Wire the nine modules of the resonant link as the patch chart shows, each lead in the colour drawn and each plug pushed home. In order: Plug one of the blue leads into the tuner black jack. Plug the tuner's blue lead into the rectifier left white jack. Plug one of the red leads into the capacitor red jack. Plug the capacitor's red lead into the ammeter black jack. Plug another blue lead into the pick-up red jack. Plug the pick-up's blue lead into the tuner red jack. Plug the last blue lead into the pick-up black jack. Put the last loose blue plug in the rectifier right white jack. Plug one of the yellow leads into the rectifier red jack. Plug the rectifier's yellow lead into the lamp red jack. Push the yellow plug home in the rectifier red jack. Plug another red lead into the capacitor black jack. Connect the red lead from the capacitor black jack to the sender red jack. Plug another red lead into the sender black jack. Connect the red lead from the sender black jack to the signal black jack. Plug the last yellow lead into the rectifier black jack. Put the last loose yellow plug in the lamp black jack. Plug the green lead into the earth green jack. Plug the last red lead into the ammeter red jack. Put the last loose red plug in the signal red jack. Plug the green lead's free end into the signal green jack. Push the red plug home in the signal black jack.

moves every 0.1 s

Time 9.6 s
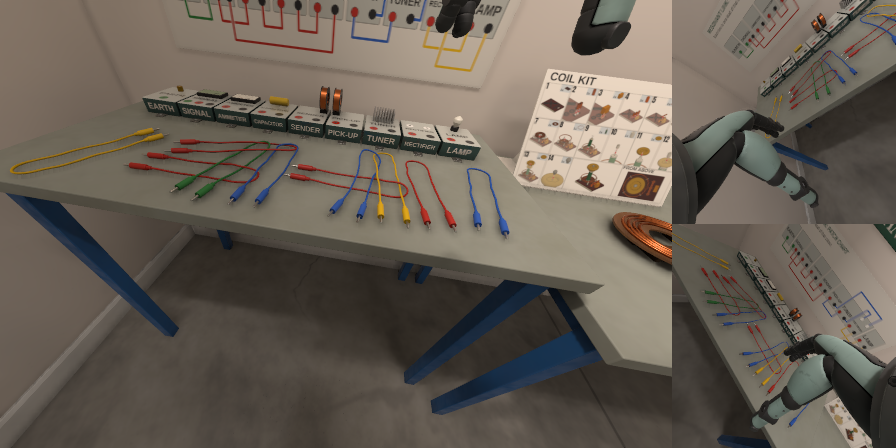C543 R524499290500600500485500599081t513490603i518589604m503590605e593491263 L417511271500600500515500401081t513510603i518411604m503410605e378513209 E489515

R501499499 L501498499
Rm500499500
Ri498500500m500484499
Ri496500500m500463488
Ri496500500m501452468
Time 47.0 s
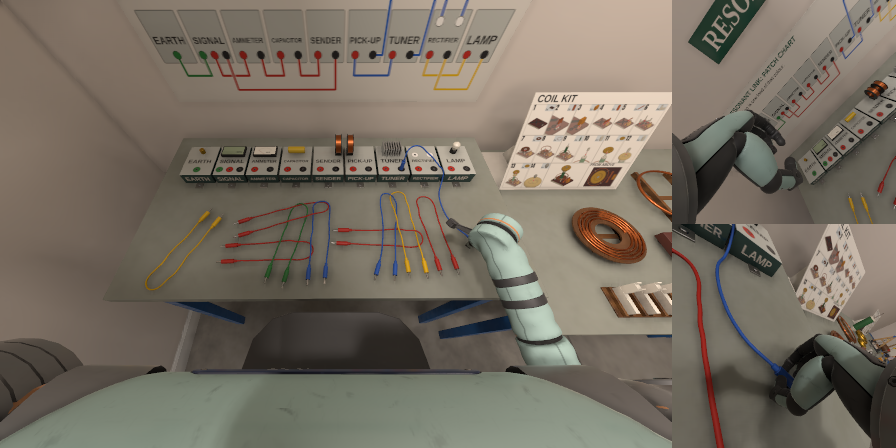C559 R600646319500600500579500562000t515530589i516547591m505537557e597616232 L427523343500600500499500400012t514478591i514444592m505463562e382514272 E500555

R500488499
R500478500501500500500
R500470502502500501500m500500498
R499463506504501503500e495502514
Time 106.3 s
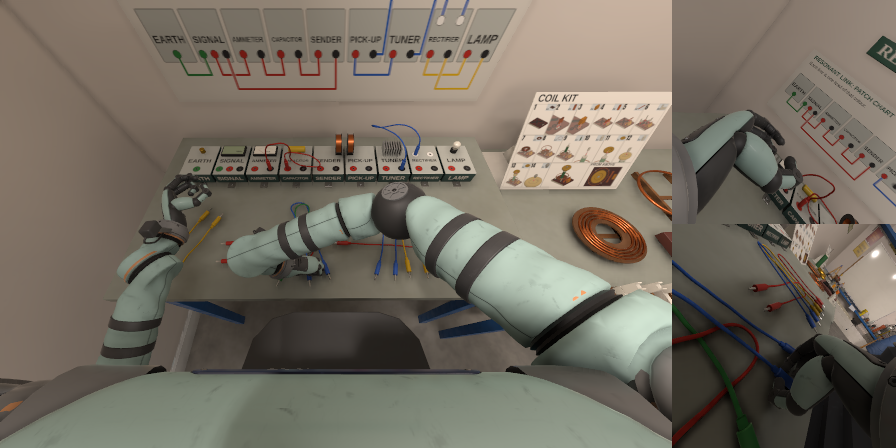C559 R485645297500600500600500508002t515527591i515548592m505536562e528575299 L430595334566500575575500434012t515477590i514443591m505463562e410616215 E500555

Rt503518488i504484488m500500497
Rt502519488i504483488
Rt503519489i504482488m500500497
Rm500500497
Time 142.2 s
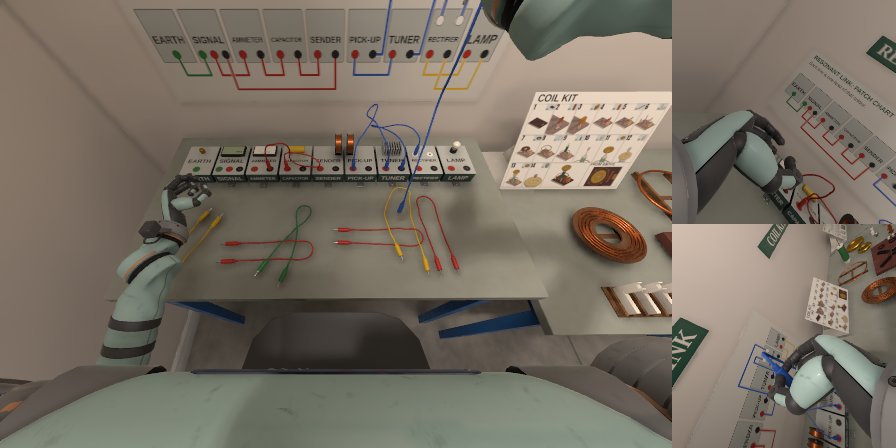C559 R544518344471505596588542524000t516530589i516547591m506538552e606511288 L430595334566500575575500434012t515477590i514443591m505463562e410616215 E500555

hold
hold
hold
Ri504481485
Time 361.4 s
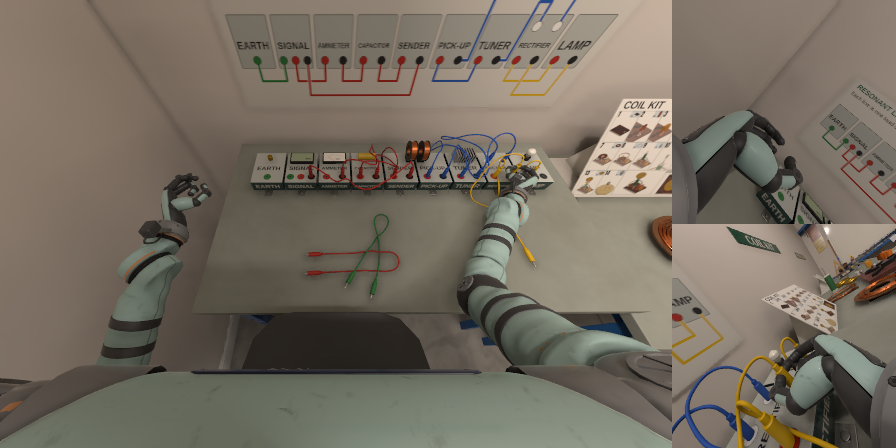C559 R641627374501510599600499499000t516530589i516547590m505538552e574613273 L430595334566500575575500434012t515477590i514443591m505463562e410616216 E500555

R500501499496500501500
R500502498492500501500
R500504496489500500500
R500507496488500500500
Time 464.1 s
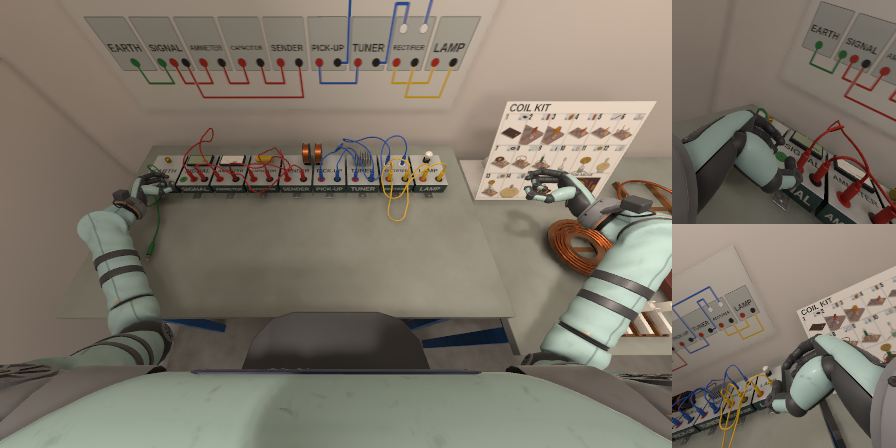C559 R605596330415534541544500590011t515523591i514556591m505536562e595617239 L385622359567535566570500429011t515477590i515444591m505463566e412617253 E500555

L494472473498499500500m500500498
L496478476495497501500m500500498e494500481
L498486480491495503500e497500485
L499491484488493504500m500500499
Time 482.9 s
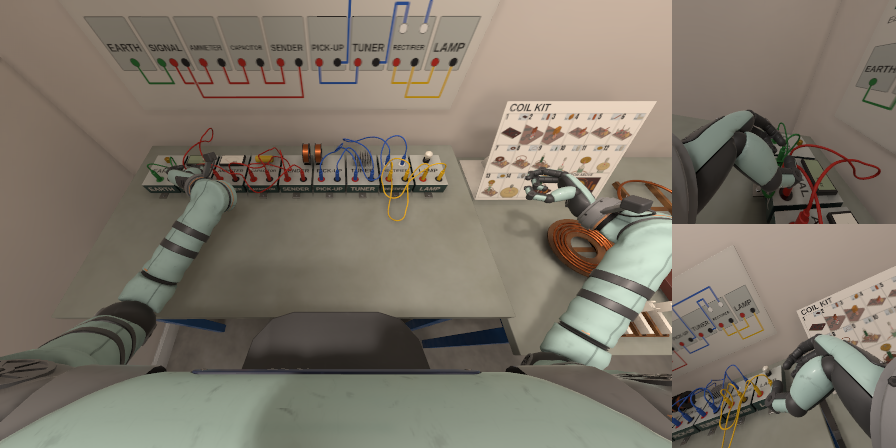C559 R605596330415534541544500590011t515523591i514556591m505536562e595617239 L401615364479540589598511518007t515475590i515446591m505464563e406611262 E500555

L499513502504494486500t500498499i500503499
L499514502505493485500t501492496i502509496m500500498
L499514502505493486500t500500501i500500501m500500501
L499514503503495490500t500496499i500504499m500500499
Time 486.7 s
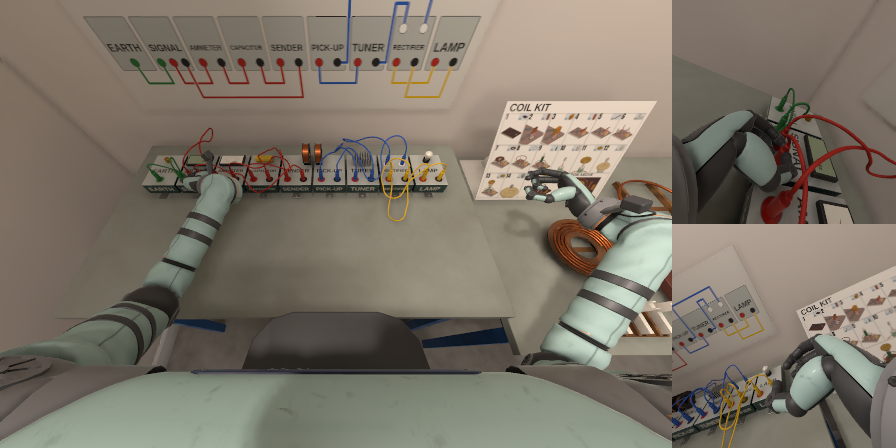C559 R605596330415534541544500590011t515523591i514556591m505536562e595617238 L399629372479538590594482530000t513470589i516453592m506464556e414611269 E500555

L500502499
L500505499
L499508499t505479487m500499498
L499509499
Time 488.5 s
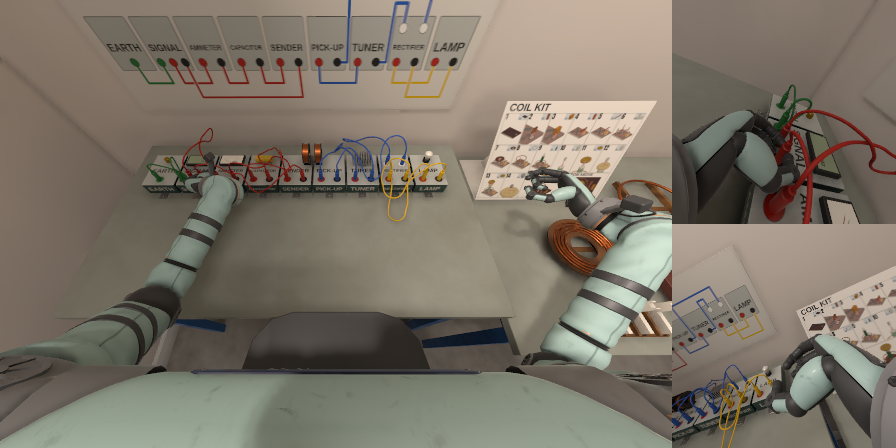C559 R605596330415534541544500590011t515523591i514556591m505536562e595617238 L399630372479539590594482530006t514473590i515447592m506463561e415612269 E500555

Lt500501500i500499500m500500501
Li500501500m500500501
L500499498
L501499495
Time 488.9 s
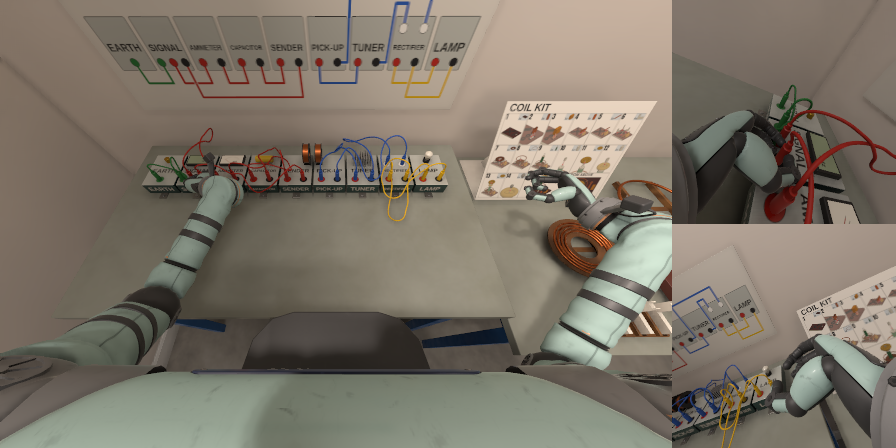C559 R605596330415534541544500590011t515523591i514556591m505536562e595617238 L399631372479539590594482530007t514474590i515447592m506463562e415612269 E500555

L502498491
L502497488t500503500i500497500
L503496484e494502488
L504493481
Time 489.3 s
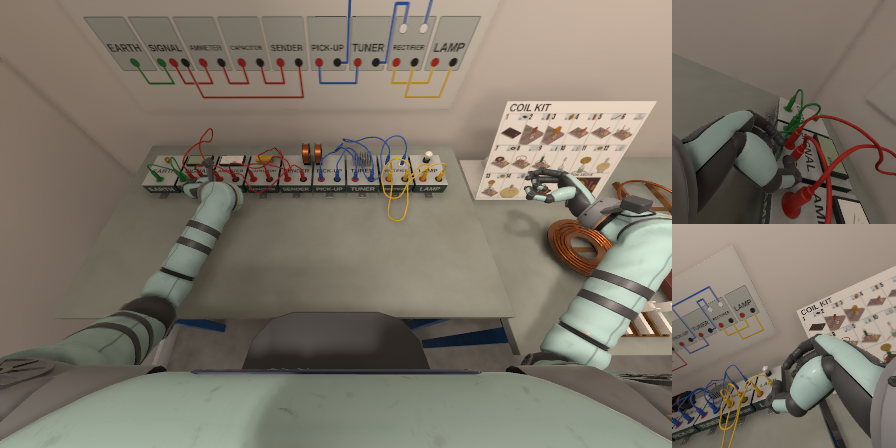C559 R605596330415534541543500590011t515523591i514556591m505536562e595617238 L401629366479539590594482530010t514477590i515445592m506463563e413613264 E500555

L505491478
L505490478
L503491483
L502494489
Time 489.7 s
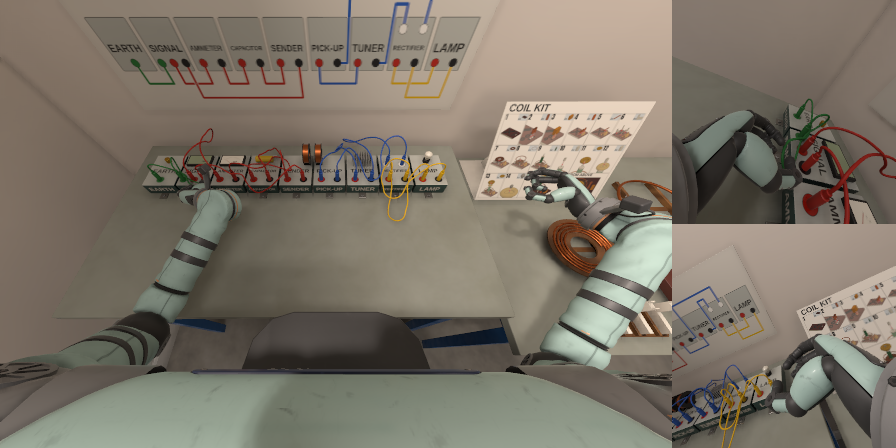C559 R605596330415534541543500590011t515523591i514556591m505536562e595617239 L403626359479539590594482530011t514477590i515444592m506463563e411615258 E500555

L501497495
hold
hold
L497493494
L494487488
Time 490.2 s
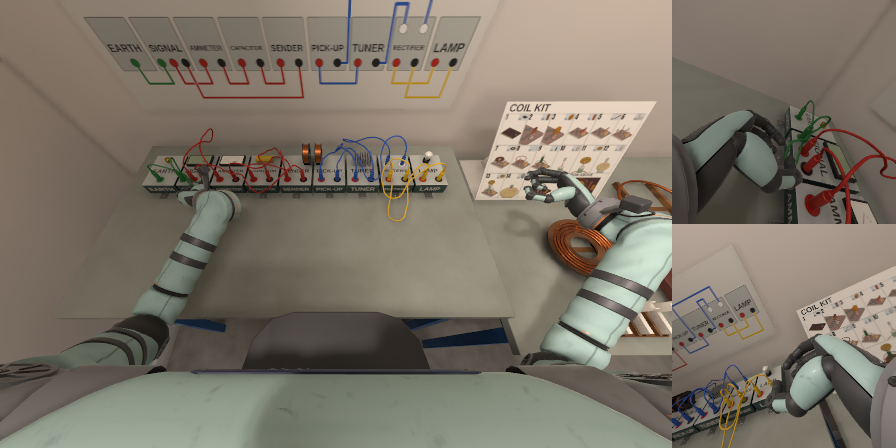C559 R605596330415534541544500590011t515523591i514556591m505536562e595617238 L403625356479539590594482530011t514477590i515444592m506463563e411615256 E500555

L489478480
L485470474
L483468471
L483469472
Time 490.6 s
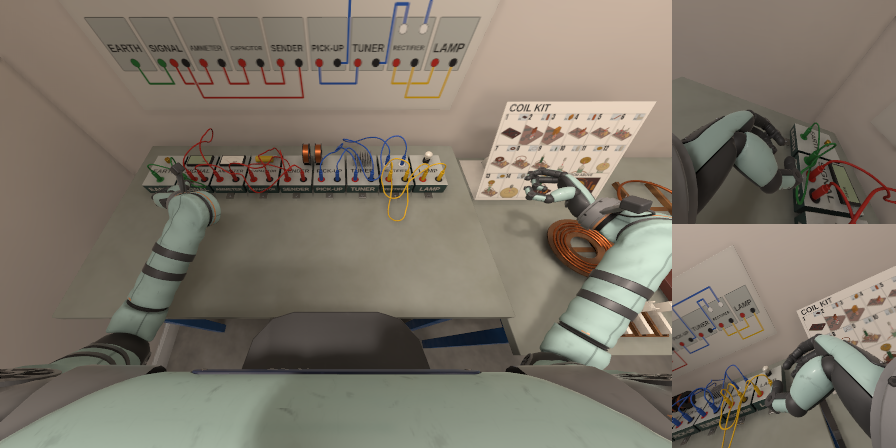C559 R605596330415534541543500590011t515523591i514556591m505536562e595617239 L398615348479539590594482530011t514477590i515444592m506463563e404614248 E500555

L487476478
L492484486
L496492493
hold
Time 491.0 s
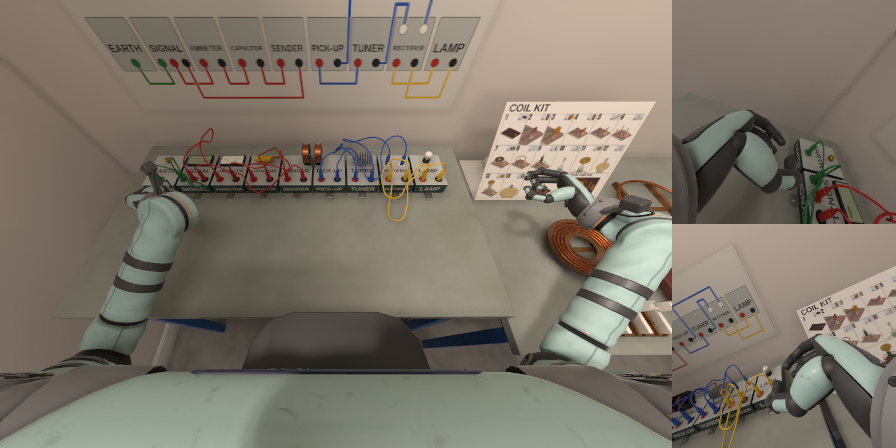C559 R605596331415534541543500590011t515523591i514556591m505536562e595617239 L393606340479539590594482530011t514477590i515444592m506463563e401613244 E500555

L500498499
hold
hold
hold
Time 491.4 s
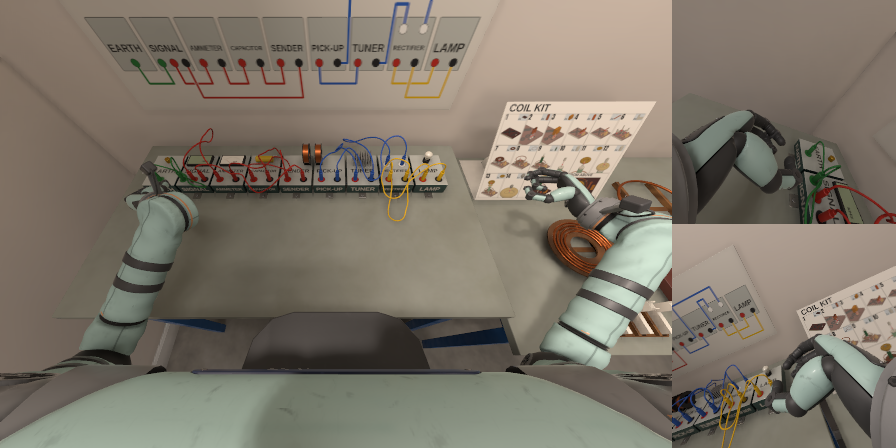C559 R605596330415534541544500590011t515523591i514556591m505536562e595617239 L393606340479539590594482530011t514477590i515444592m506463563e401613244 E500555

hold
hold
hold
hold
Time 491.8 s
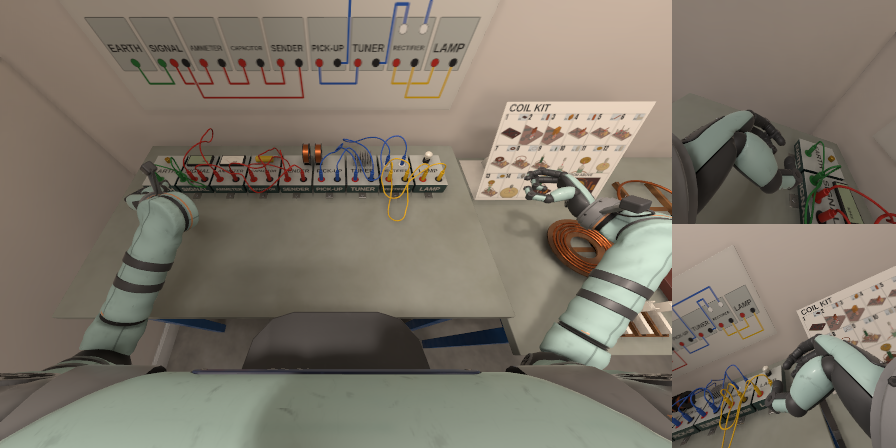C559 R605596330415534541544500590011t515523591i514556591m505536562e595617239 L393606340479539590594482530011t514477590i515444592m506463563e401613244 E500555

done
